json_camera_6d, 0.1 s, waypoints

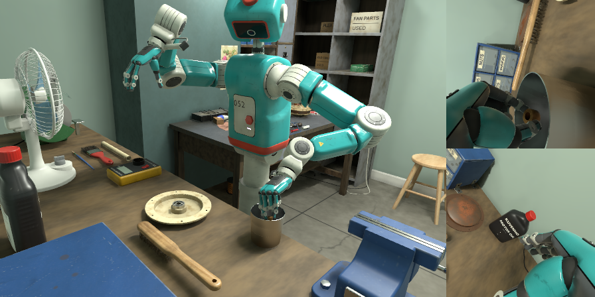R -177 -143 711, -2 94 33, -73 21 -65, 63, tips 10 -8 81, 14 69 82, 3 70 83, -8 70 80, -19 69 68. L 102 148 677, -2 100 -8, 84 5 54, 5, tips 11 -21 82, 10 -42 83, 4 -29 43, -7 -28 38, -14 -27 35. Camera 1288, 2 -95 -33
{"right": {"position": [-0.177, -0.143, 0.711], "rotation": [0.680, 0.256, -0.687, -0.733, 0.207, -0.648], "gripper": 0.063, "thumb": [0.010, -0.008, 0.081], "index": [0.014, 0.069, 0.082], "middle": [0.003, 0.070, 0.083], "ring": [-0.008, 0.070, 0.080], "little": [-0.019, 0.069, 0.068]}, "left": {"position": [0.102, 0.148, 0.677], "rotation": [-0.547, 0.055, 0.835, 0.837, 0.054, 0.545], "gripper": 0.005, "thumb": [0.011, -0.021, 0.082], "index": [0.010, -0.042, 0.083], "middle": [0.004, -0.029, 0.043], "ring": [-0.007, -0.028, 0.038], "little": [-0.014, -0.027, 0.035]}}

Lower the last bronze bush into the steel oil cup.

{"right": {"position": [-0.177, -0.144, 0.711], "rotation": [0.680, 0.255, -0.688, -0.733, 0.206, -0.648], "gripper": 0.063, "thumb": [0.010, -0.008, 0.081], "index": [0.014, 0.069, 0.082], "middle": [0.003, 0.070, 0.083], "ring": [-0.008, 0.070, 0.080], "little": [-0.019, 0.069, 0.068]}, "left": {"position": [0.101, 0.160, 0.679], "rotation": [-0.542, 0.044, 0.839, 0.840, 0.052, 0.540], "gripper": 0.000, "thumb": [0.012, -0.031, 0.079], "index": [0.012, -0.031, 0.080], "middle": [0.004, -0.029, 0.044], "ring": [-0.007, -0.029, 0.038], "little": [-0.014, -0.026, 0.035]}}
